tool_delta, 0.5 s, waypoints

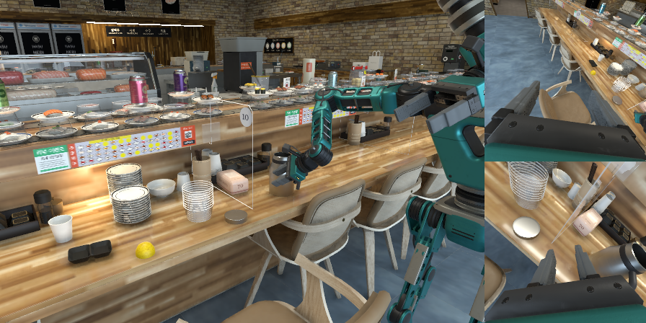R 123 454 1159, -64 58 51, 15 -55 82, 38. L 341 132 649, -87 47 -12, -14 0 99, 94. Camera 1325, 0 32 95, 100 1 0

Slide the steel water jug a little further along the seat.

R444582477500482562500 L500500500
